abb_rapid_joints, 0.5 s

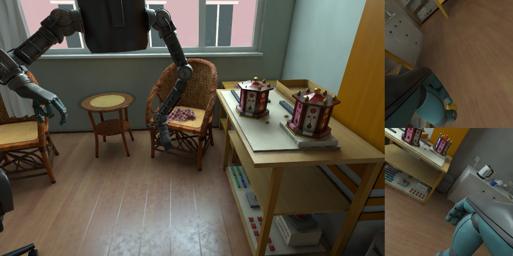R joints 35 49 -22 87 82 -80 -46, 571 -339 1012, 0 0 -100, 50 87 0, 63, tips 15 8 124, 23 86 125, 6 86 126, -10 40 66. L joints 15 26 -116 64 -33 -55 129, 147 202 486, -6 12 -99, -99 10 7, 5, tips 15 -33 124, 15 -61 125, 7 -45 63, -10 -43 56. Torso joints 419. Base. Camera 1456 -206 1375, -80 37 -47, 42 91 0
T_ROB_R: MoveAbsJ [35.5,49.0,-22.2,86.7,82.1,-80.1,-46.4], vmax, fine, tool0;
T_ROB_R: g_MoveTo 62.9;
T_ROB_R: Set_thumb [15.2,8.0,124.1];
T_ROB_R: Set_index [23.4,85.6,125.5];
T_ROB_R: Set_middle [6.0,86.2,125.5];
T_ROB_R: Set_ring [-9.9,39.9,65.9];
T_ROB_L: MoveAbsJ [15.4,26.3,-115.7,64.0,-32.8,-54.8,128.7], vmax, fine, tool0;
T_ROB_L: g_MoveTo 4.5;
T_ROB_L: Set_thumb [15.2,-33.3,124.1];
T_ROB_L: Set_index [15.5,-60.6,125.1];
T_ROB_L: Set_middle [6.5,-45.1,62.9];
T_ROB_L: Set_ring [-10.0,-42.8,55.7];
Set_torso [419.0];
Set_base [0.0,0.0,0.0];

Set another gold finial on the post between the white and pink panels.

T_ROB_R: MoveAbsJ [35.6,49.0,-22.2,86.8,82.1,-80.4,-46.2], vmax, fine, tool0;
T_ROB_L: MoveAbsJ [15.4,26.8,-115.2,64.8,-32.9,-54.9,128.1], vmax, fine, tool0;
T_ROB_L: g_MoveTo 0.0;
T_ROB_L: Set_thumb [16.4,-47.3,119.4];
T_ROB_L: Set_index [17.2,-47.7,120.9];
T_ROB_L: Set_middle [6.5,-45.2,63.1];
T_ROB_L: Set_ring [-10.0,-42.0,56.5];
Set_torso [471.8];
